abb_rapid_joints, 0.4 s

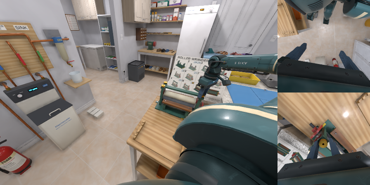R joints 44 119 -63 90 -70 75 164, 218 -661 201, 0 -2 -100, 18 98 -2, 34. L joints 153 38 -101 114 -34 98 -106, 260 124 447, 0 0 -100, 0 100 0, 110. Torso joints 418. Base. Head -39 34. Camera 98 -55 544, 64 -51 -57, -62 -78 0
T_ROB_R: MoveAbsJ [43.9,118.6,-62.9,89.6,-69.9,75.3,164.2], vmax, fine, tool0;
T_ROB_R: g_MoveTo 34.2;
T_ROB_L: MoveAbsJ [153.2,38.2,-101.5,113.6,-33.8,97.5,-105.8], vmax, fine, tool0;
T_ROB_L: g_MoveTo 110.0;
Set_torso [417.7];
Set_base [0.0,0.0,0.0];
Set_head [-38.6,34.5];

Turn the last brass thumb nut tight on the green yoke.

T_ROB_R: MoveAbsJ [46.7,118.3,-64.0,89.7,-71.2,76.2,130.1], vmax, fine, tool0;
